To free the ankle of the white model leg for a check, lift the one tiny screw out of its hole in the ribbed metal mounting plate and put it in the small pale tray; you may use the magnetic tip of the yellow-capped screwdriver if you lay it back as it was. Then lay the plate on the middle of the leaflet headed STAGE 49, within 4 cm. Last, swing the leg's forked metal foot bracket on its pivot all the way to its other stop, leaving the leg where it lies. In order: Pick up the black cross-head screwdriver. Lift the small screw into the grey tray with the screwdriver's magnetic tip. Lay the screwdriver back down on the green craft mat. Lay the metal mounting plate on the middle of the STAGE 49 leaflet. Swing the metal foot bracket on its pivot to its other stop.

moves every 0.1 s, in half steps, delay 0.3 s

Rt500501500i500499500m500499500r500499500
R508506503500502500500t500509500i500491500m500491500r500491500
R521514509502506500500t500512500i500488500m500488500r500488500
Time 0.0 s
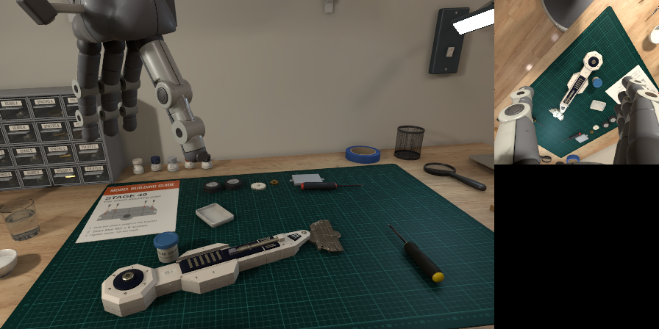C521 R469525347500600500423500564152t500408676i530590678m500590678r470590678e425403276

R541526521502510500500t500511499i500489499m500489499r500489499
R560538529502516500500t500508499i500490499m500490499r500490499
R573546535504518500500t500507500i500489500m500489500r500489500
R579548538504520498500t500507500i500488500m500488500r500488500
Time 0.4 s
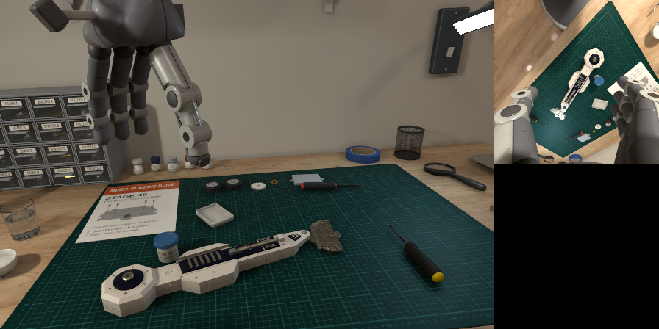C521 R476529350500600501427499569134t500420676i530577678m500577678r470577678e429404280

R579550538504522498500t500507500i500488500m500488500r500488500
R580552540506522497500t500507499i500488500m500488500r500488500
R581550538506520497500t500508499i500488500m500488500r500488500
R579550538506520497500t500508499i500488500m500488500r500488500
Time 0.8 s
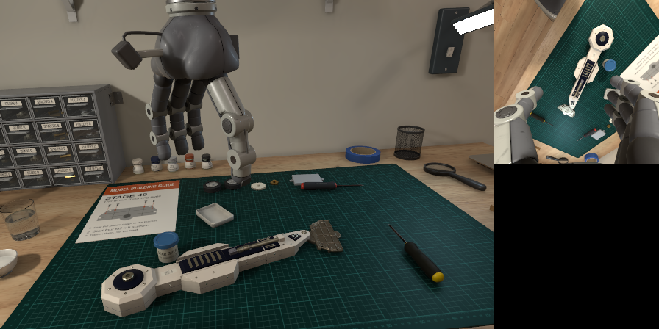C521 R493541359501600503439498580112t500427676i530563678m500563678r470563678e441413291

R580550540506520497500t500509500i500488500m500488500r500488500
R580550540505522495500t500510500i500488500m500488500r500488500
R581550538505522495500t500511500i500488500m500488500r500488500
R580550540503520496500t500511500i500488500m500488500r500488500
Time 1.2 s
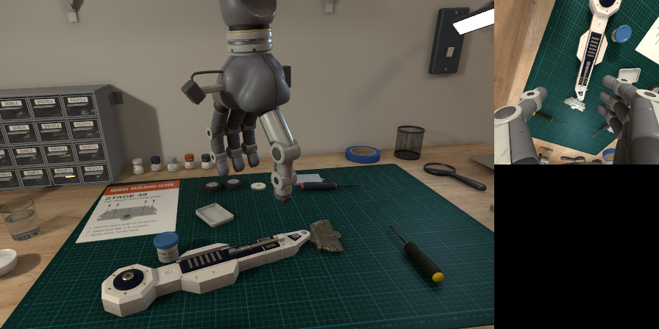C521 R511552368502600505453496588090t500436676i530549678m500549678r470549678e454426301

R580550540503520496500t500511500i500488500m500488500r500488500
R580550540505520495500t500512500i500495500m500495500r500495500
R579552538505520495500t500512500i500495500m500495500r500495500
R577556539505520495500t500512500i500496500m500496500r500496500
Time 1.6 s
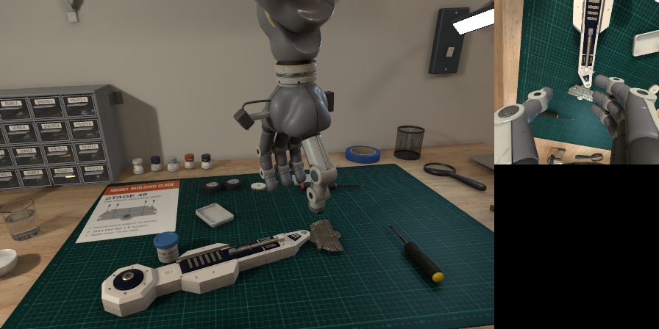C521 R526562376505600506466496594067t500447676i530537678m500537678r470537678e463442310

R571562537504516498500t500512500
R563568532504510498500t500501500i500499500m500499500r500499500
R549562524t500506499i500496499m500496499r500496499
R534550518502502498500t500504500i500499500m500499500r500499500
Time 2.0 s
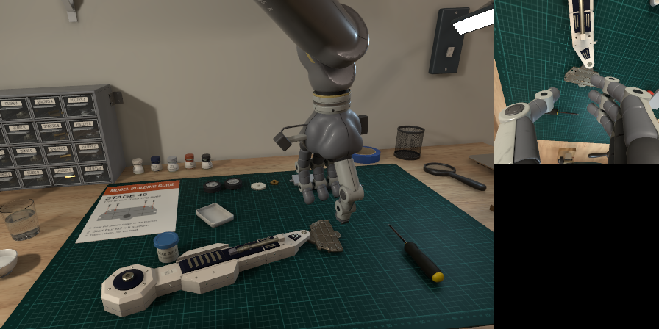C521 R543574384507599507479494598048t500460676i530531678m500531678r470531678e472465317

R522530511
R509514507t500504500
R504502501502500498500t500505499i500497500m500497500r500497500
R500500500t500501500i500501500m500501500r500501500
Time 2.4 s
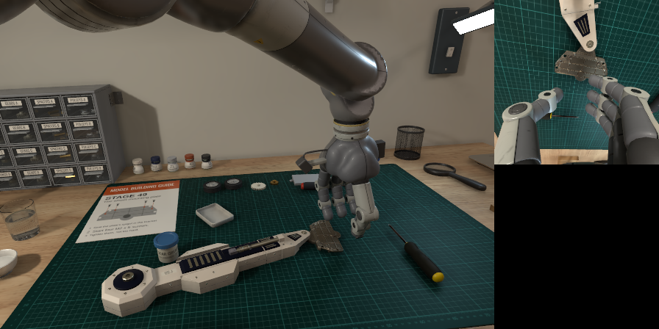C521 R551586388508599508482494598042t500464676i530530678m500530678r470530678e476487319

Rt500501500i500501500m500501500r500501500
hold
hold
R504492498498494500500
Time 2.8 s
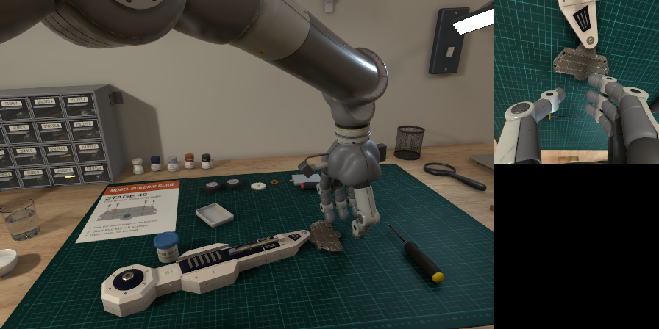C521 R551586388509599508482493598039t500467675i530530678m500530678r470530678e476487319

R507486493496486500500
R510482487496478500500
R510480481494472501500
R511482476492468499500
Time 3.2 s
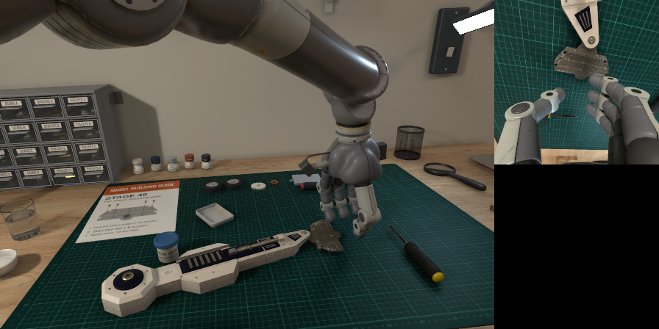C521 R552585388509599507477495597040t500467675i530530678m500530678r470530678e476487319

R511486474490464499500
R513488474490464499500
R515492476492464497500
R513496478492466497500
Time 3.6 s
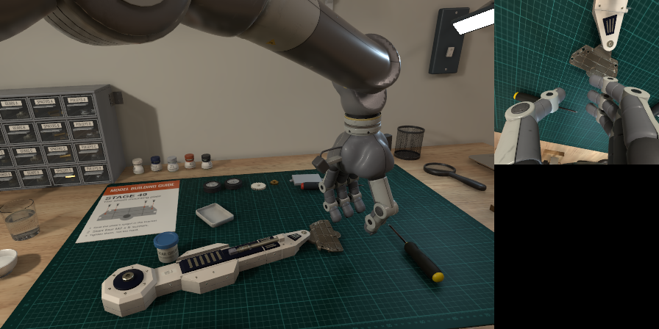C521 R555581382507600503450501587040t500467675i530530678m500530678r470530678e477487317

R514496480492466497500
R516496482492464497500
R520496481493464495500
R520496483493466495500
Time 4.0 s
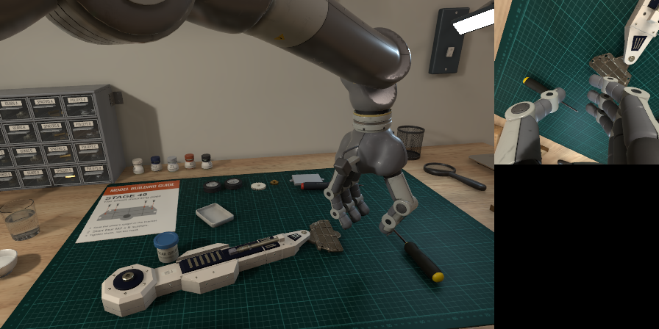C521 R558580378509600500431506572040t500467675i530530678m500530678r470530678e478486316

R522496485493466495500
R525498487493464495500
R527498487493464493500
R527496489495466493500
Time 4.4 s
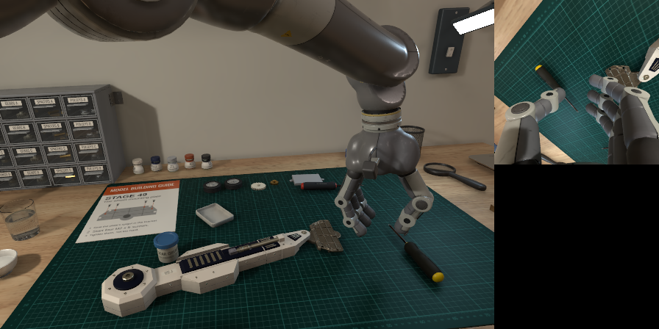C521 R562579374513599497415513550040t500467675i530530678m500530678r470530678e479486315

R527496491495466493500
R529496490495464493500
R531496490497464492500
R527496489497466492500
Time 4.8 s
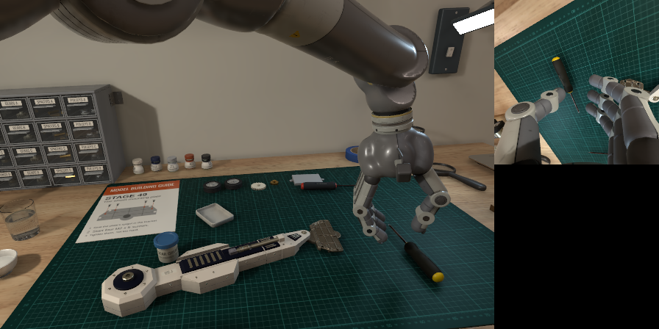C521 R569578371520598498404520521040t500467675i530530678m500530678r470530678e481486313

R519498488497470492500
R513498488499476494500
R509498491500484496500
R505498495500492498500
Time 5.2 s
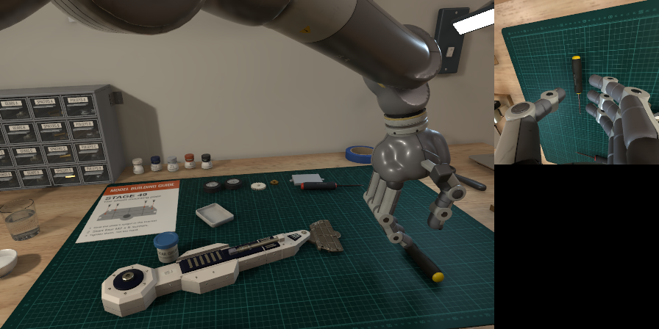C521 R574578369525597501403525499040t500467675i530530678m500530678r470530678e482483310

hold
hold
R500500498500500500500
hold
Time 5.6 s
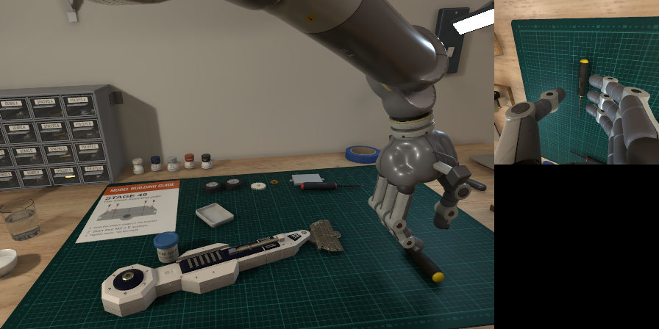C521 R576577368526596503404526491040t500467675i530530678m500530678r470530678e483480309

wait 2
R498516498t500501500i500499500m500499500r500499500
R498534498t500506499i500497499m500497499r500497499
R500550496500502502500t500501500i500499500m500499500r500499500
R499554494500502502500t500507498i500496499m500496499r500496499
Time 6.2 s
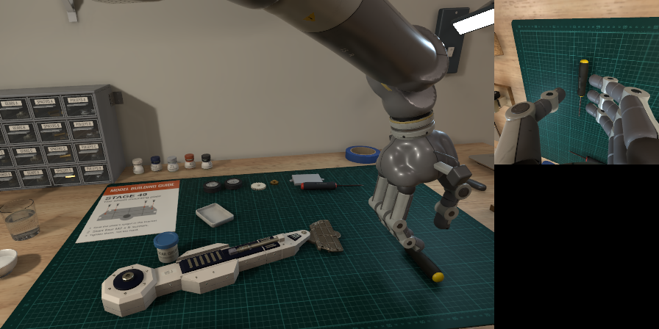C521 R576577368526596503404527491040t500467675i530530678m500530678r470530678e483480309

R500546496500502502500t500500501i500499501m500499501r500499501
R500530500t500504500i500498500m500498500r500498500
R500514500t500498501i500501500m500501500r500501500
Ri500500501m500500501r500500501
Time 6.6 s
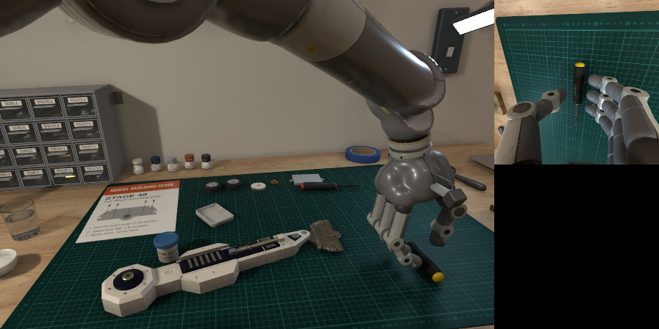C521 R575588367525597502404525492033t500471675i530528677m500528677r470528677e484489309

hold
hold
Rt500504500i500495500m500495500r500495500
Ri500495500m500494500r500494500
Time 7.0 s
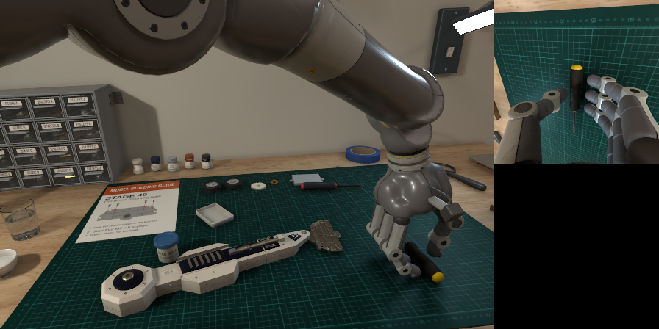C521 R575590367525597502403525492033t500471675i530527678m500527678r470527678e484490309

Ri500494500
Rt500504500i500495500m500495500r500495500
Rt500504501i500495500m500495500r500495500
Ri500495500m500495500r500495500
Rt500504500i500495500m500495500r500495500
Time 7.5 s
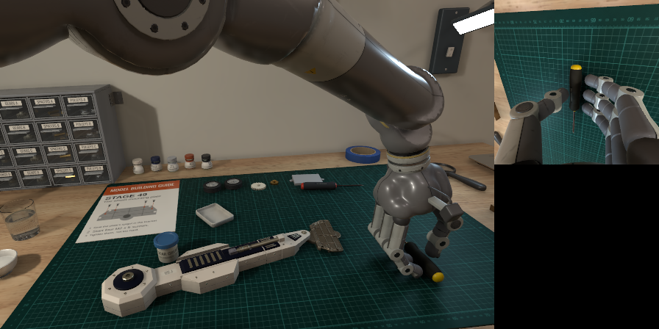C521 R575591367525597502403525492024t500474675i530522678m500521678r470521678e484491309

Rt500501500i500495500m500495500r500495500
Ri500500499m500498500r500500499
Rt500507498i500497499m500498499r500497499
Rt500513496i500495498m500496498r500495498
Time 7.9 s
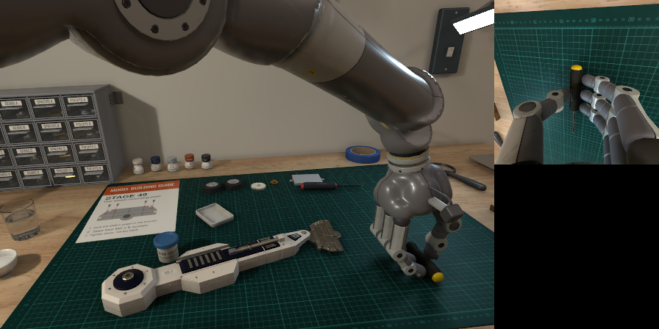C521 R575591367525597502403525492016t500477676i530517679m500516678r470517679e484491309

Rt500517494i500492498m500493497r500492498
R500492500498498500500i500492497r500492497
R502478502496498499500i500491497m500492497r500491497
R500462502490496497500
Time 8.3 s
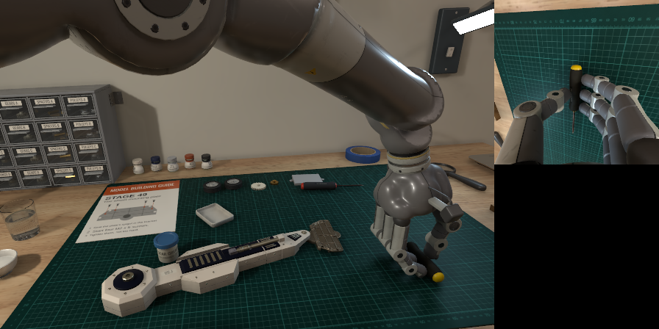C521 R575591367525597502403525492014t500478676i530517678m500516678r470516678e484491309

R496450500481492496500
R488450503475490493500
R481460506473488491500
R469470508471486492500
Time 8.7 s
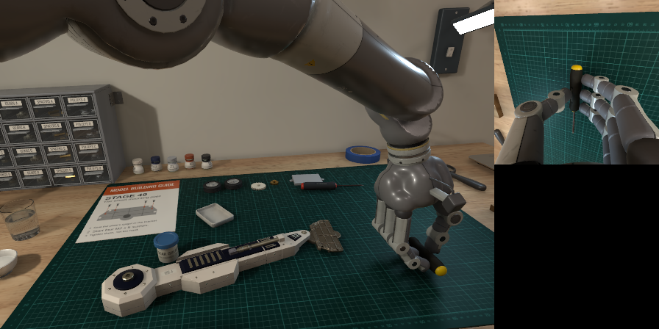C521 R575585367526596497404526488014t500479676i530516678m500516678r470516678e482489312

R460476505470486490500
R456478505470486490500
R454478506470486490500
R455482508472486489500
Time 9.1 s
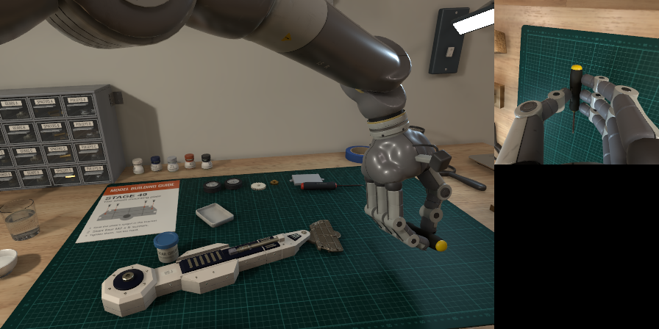C521 R571577368534592481408528473014t500479676i530516678m500516678r470516678e475483320

R455484510474488489500
R463486507479490491500
R472490505485492492500
R484494502489496495500
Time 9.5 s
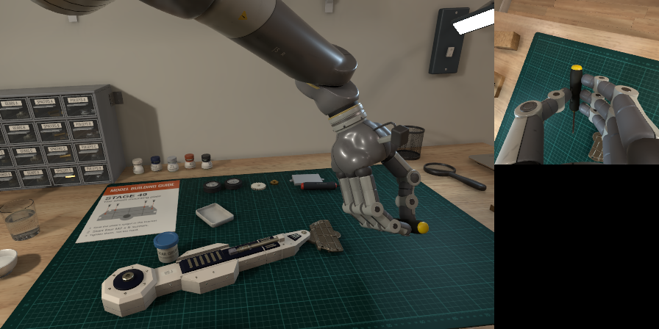C521 R561572369544583467414528457014t500479676i530516678m500516678r470516678e464477328

R492498501
R496502500498500500500
R500500500
hold
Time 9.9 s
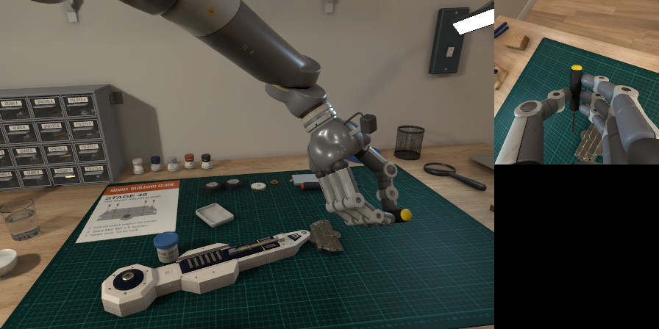C521 R556570370550577461418528450014t500479676i530516678m500516678r470516678e460476331

hold
hold
R485502510
R471504524
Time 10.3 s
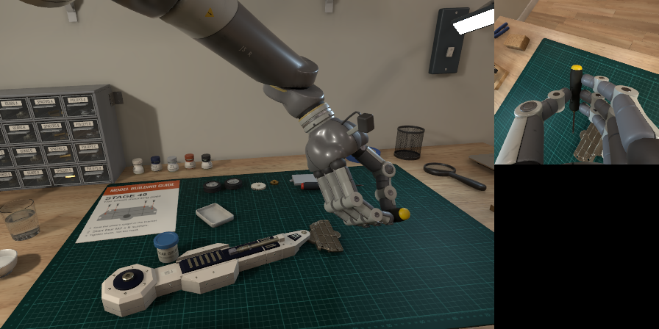C521 R556570370550577461418528450014t500479676i530516678m500516678r470516678e460476331

R454506538
R447508543
R458512535
R474516521
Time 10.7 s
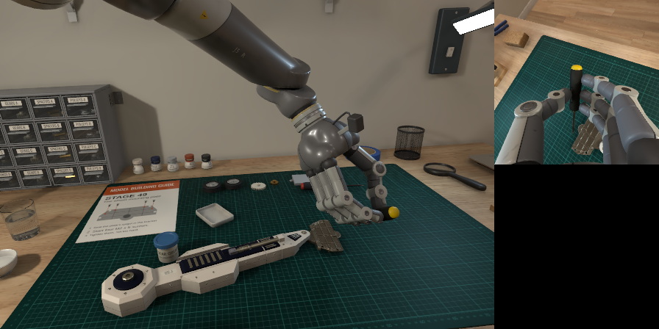C521 R550571374550577461418528450014t500479676i530516678m500516678r470516678e457477333

R489516507
R496512502
R500508500
R500506500
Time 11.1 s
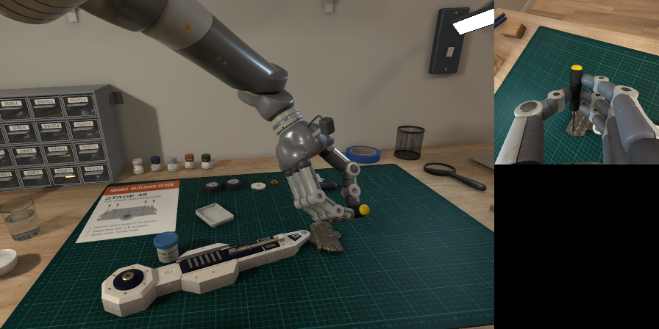C521 R543575379550577460418528450014t500479676i530516678m500516678r470516678e453480336

R500504500
R500504500
hold
hold
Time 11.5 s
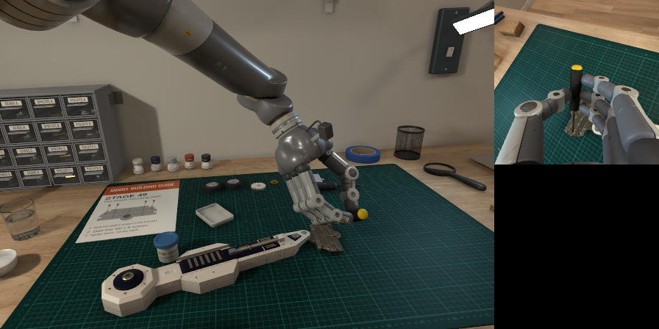C521 R543576380550577461418528450014t500479676i530516678m500516678r470516678e454481336

hold
hold
R500498500
R500494500
